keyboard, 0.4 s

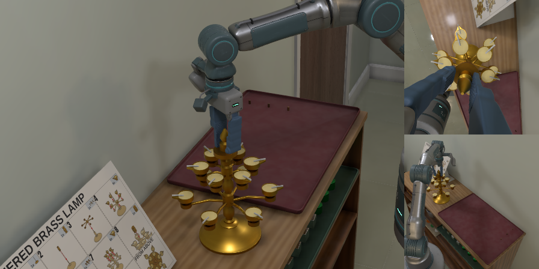R -5 837 1363, -1 100 0, -55 0 84, 34. Base. Camera 1961, -3 51 86, 100 6 0

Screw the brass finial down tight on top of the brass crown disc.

> a5 r1 s1 q16
